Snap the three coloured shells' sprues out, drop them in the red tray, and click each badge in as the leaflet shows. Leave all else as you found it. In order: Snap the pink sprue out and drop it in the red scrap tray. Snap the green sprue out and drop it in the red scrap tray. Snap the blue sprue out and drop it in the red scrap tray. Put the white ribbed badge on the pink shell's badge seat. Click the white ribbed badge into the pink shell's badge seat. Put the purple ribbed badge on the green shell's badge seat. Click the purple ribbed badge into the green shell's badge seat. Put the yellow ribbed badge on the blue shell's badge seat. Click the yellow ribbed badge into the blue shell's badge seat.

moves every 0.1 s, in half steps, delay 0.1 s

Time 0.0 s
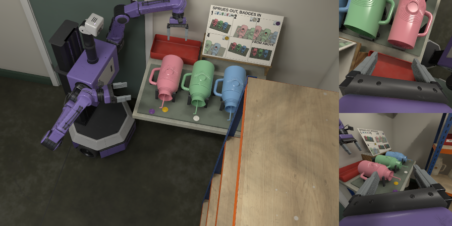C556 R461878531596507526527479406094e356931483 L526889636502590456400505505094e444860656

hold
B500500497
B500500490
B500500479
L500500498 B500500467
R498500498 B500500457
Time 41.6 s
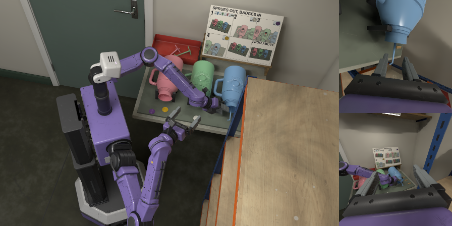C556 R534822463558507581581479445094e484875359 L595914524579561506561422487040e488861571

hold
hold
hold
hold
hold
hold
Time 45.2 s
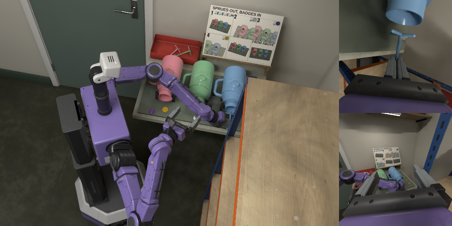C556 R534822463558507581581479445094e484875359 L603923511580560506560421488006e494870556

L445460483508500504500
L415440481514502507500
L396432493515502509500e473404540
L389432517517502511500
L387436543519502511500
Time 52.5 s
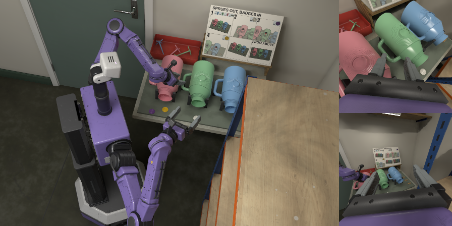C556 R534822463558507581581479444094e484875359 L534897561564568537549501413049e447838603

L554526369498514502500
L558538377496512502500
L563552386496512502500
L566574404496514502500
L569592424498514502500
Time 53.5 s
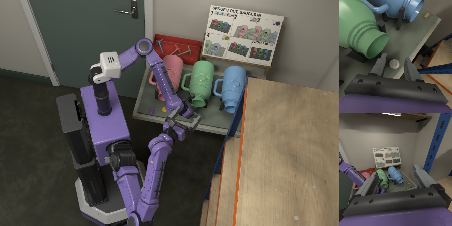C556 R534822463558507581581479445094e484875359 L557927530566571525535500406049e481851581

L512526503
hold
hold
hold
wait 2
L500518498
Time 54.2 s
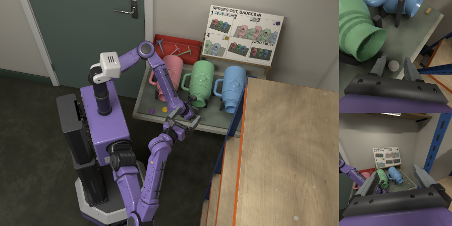C556 R534822463558507581581479445094e484875359 L559930530566571523533500406049e482854580

L498534498
L498542496
L498536498
L498522500
hold
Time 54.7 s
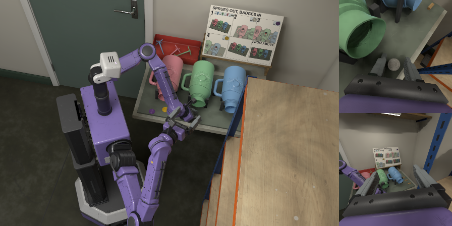C556 R534822463558507581581479445094e484875359 L559936529566571524533500406049e484857579

L498506500500500500479
hold
hold
hold
hold
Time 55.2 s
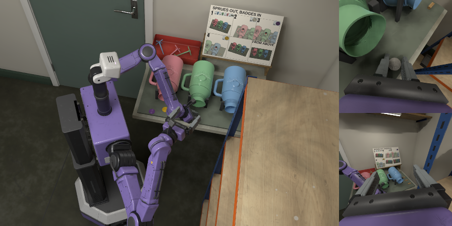C556 R534822463558507581581479445094e484875359 L559936529567570524533500406034e484857579

hold
L478478501500492502490
L456450501500482502500
L435418512500472500500
L422404527500466500500
L417404547500462500500
L418410565500462500500
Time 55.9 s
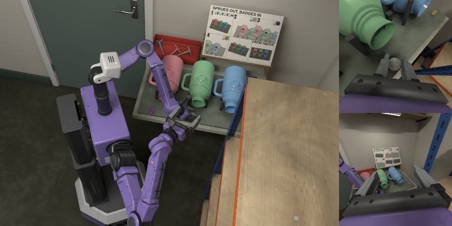C556 R534822463558507581581479445094e484875359 L548924532563571533547499412034e479846581

L423418581502460500500
L426424594502460500500
L428428600502460502500
L429432606500460502500
L429438608500460502500
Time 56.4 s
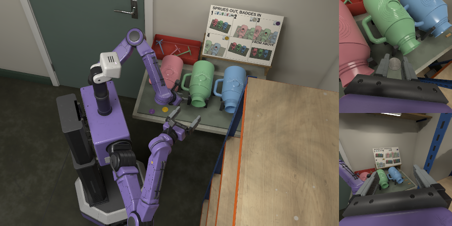C556 R534822463558507581581479445094e484875359 L533908549552570548569499427034e464836591

L427444608500460500500
L423450607502462500500
L421456601502462500500
L426468588502468502500
L440480568500474502500
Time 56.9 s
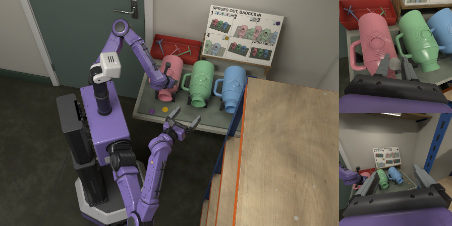C556 R534822463558507581581479445094e484875359 L516896572536571561586499450034e445833601

L461490544500482502500
L481496521
L494498508502496500500
hold
hold
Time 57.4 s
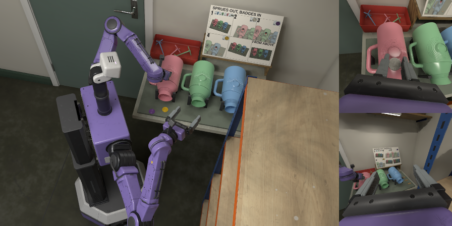C556 R534822463558507581581479445094e484875359 L511895578531571564590500457034e440833603

hold
hold
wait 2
L510506527
L521512553
L526516564
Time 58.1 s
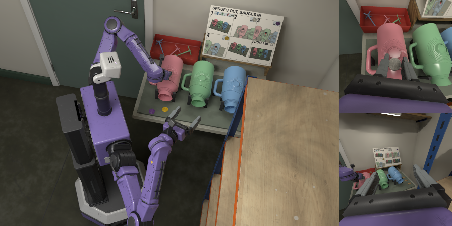C556 R534822463558507581581479445094e484875359 L513896581531571564590500456034e439834604

L522518558
L514522535
L507524516
L502518504
L500510500500500500514
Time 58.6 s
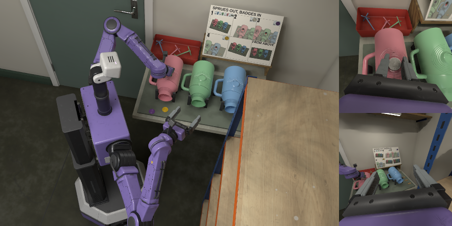C556 R534822463558507581581479445094e484875359 L516900589531570564590500456034e438838606

L500504500500500500506
hold
hold
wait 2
L500492500500500500504
L500484500
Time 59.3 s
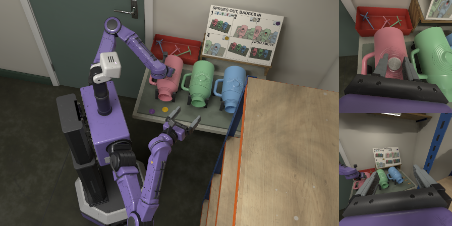C556 R534822463558507581581479445094e484875359 L516901589531570564590500456044e438838606

hold
L500490500
hold
hold
hold
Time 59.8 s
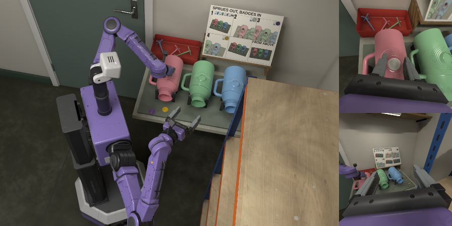C556 R534822463558507581581479445094e484875359 L516899589531570564590500456044e437838606

L500500500500500500468
hold
hold
hold
L500504500
L500510500
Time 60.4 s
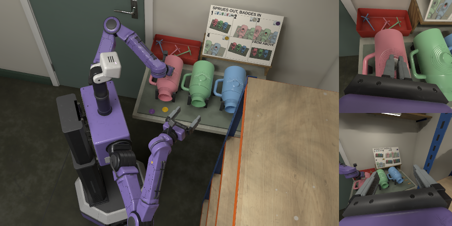C556 R534822463558507581581479445094e484875359 L516899589531570564590500456012e438838606

L500516502
L502520504
L502518504
L500516504
hold
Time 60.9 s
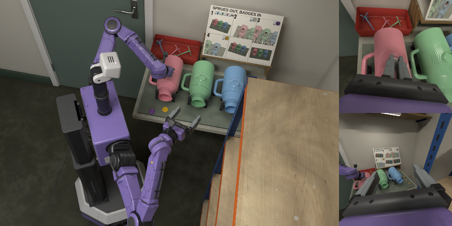C556 R534821463558507581581479445094e484875359 L516901589532570564590499456012e438838606

hold
L486490475498496502537
L469470444498492502500
L456468411498490502500
L445482388498488502500
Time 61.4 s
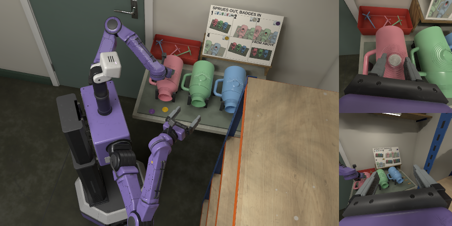C556 R534822463558507581581479445094e484875359 L513898582529570565591500459049e440835604

L439508380500486502500
L439530380500484500500
L441546386500484500500
L443558390498484500500
L444572396498486502500
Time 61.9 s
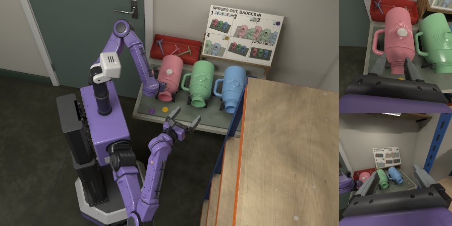C556 R534822463558507581581479445094e484875359 L501903558522570568595499469049e457830591

L450586405498486502500
L459602423500486502500
L468610442500486500500
L478604463498488500500
L485588477498490500500
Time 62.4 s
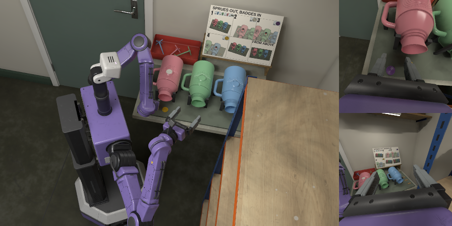C556 R534822463558507581581479445094e484875359 L493923543515570570598500479049e479842577

L493556490
hold
hold
L498502500
hold
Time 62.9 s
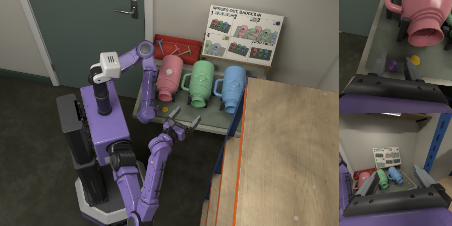C556 R534822463558507581581479445094e484875359 L492930542513570570598500481049e483847575

hold
hold
L498518500
L498534500
L498542502
L498536502
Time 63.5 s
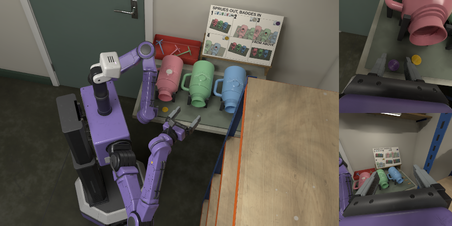C556 R534822463558507581581479445094e484875359 L491934542513570570598500481049e484851574

L498522500
hold
hold
hold
L500504500498500500479
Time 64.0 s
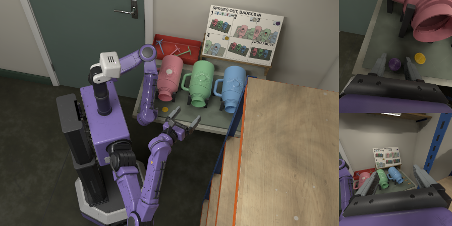C556 R534822463558507581581479445094e484875359 L491936542513570570598500481049e485852574

hold
hold
hold
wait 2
L511472491500508500490
L521440481500516500500
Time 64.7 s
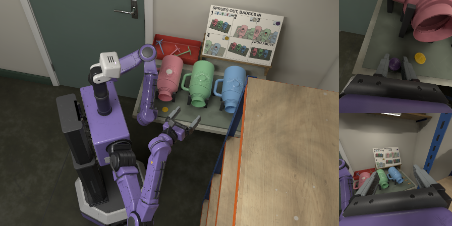C556 R534822463558507581581479445094e484875359 L491936541514571569598500480034e485852574

L538406474500524500500
L550390477500530500500
L565388488500532500500
L578392505500532500500
L591406524500532500500
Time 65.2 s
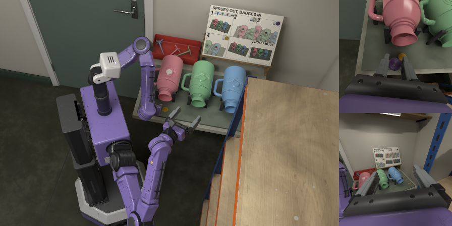C556 R534822463558507581581479445094e484875359 L502915538527571565592500461034e476837576

L600420540500534500500e437456544
L605436555502534498500
L608450565502534498500
L608464573500534498500
L607472579500534498500
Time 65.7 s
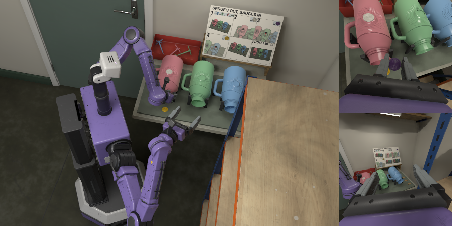C556 R534822463558507581581479445094e484875359 L524902548542571557580500440034e465832586

L607478583500534498500
L607480583500532498500
L605480583500532498500
L601480579500532498500
L588484570500528498500
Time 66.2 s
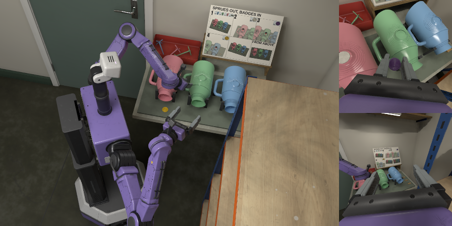C556 R534822463558507581581479445094e484875359 L546897565554571545564500423034e458838597

L569488554500522498500
L542494535500514498500
hold
L506500504
hold
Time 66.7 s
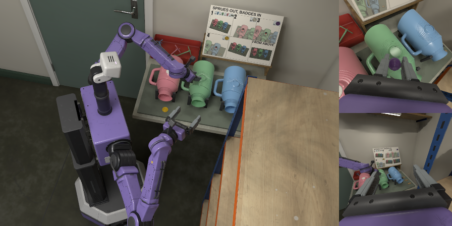C556 R534822463558507581581479445094e484875359 L555895572559570540556500417034e457842600

hold
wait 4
L525506518
L548512533
L559518542500500502500
L552520535
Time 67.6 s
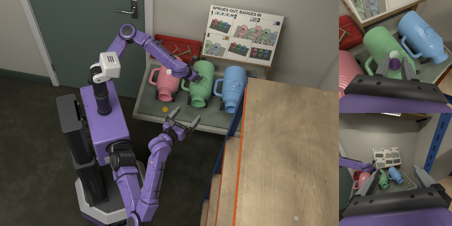C556 R534822463558507581581479445094e484875359 L561897576558571540556500417034e460843600

L533522522
L515522511
L504518504
L500510502500500498514
L500504500500500500506
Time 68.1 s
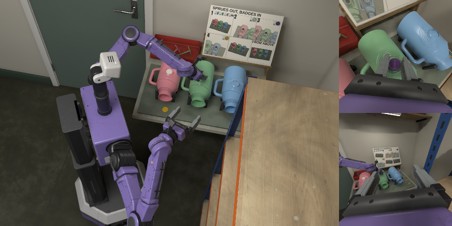C556 R534822463558507581581479445094e484875359 L565901579558571540556500417048e462846599

hold
hold
hold
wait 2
L500492500500500500504
L500486500
